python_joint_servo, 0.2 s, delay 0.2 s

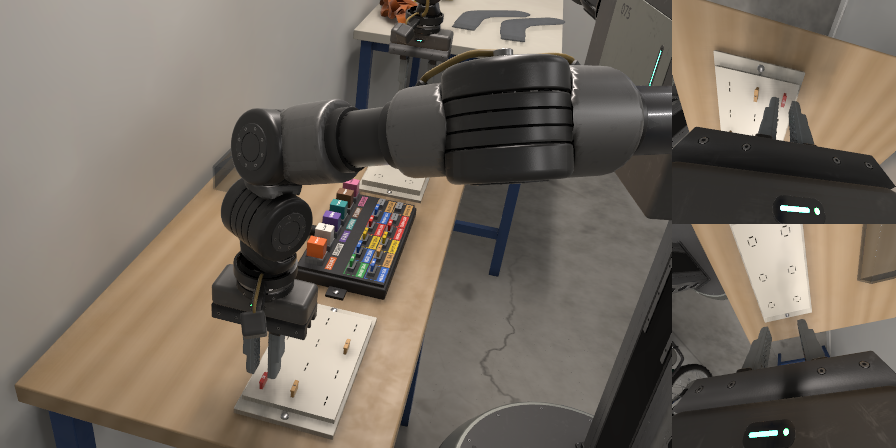R joints 123 53 -122 136 -73 10 95, 384 -338 152, 0 0 -100, 96 -27 0, 38. L joints 101 30 -124 76 -64 15 32, 607 327 49, 0 0 -100, 96 -26 0, 16. Torso joints 713. Camera 551 938 639, -2 -85 -53, -100 -1 7
right.servo_j([2.143, 0.918, -2.131, 2.380, -1.271, 0.168, 1.660])
right.gripper.move(0.038)
left.servo_j([1.754, 0.525, -2.164, 1.334, -1.112, 0.265, 0.557])
left.gripper.move(0.016)
torso.move(0.713)

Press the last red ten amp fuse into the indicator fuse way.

left.servo_j([1.720, 0.519, -2.165, 1.315, -1.090, 0.250, 0.552])
